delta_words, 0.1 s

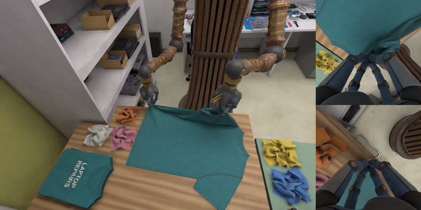R -146 860 798, 0 100 1, 98 0 -18, 1, tips 0 -11 181, 11 1 181, 0 10 182, -14 2 181. L 285 729 572, -1 100 -1, -98 0 18, 8, tips 0 16 178, 13 1 180, 1 -11 179, -13 1 178. Base. Camera 1699, -8 74 66, 99 11 0

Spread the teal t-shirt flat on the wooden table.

R right 0 close 1t500517490i477500485m500476486r525498485 L right 6 up 6 away 13 tipaway 1 close 8t500490494i479499487m500520488r518499490
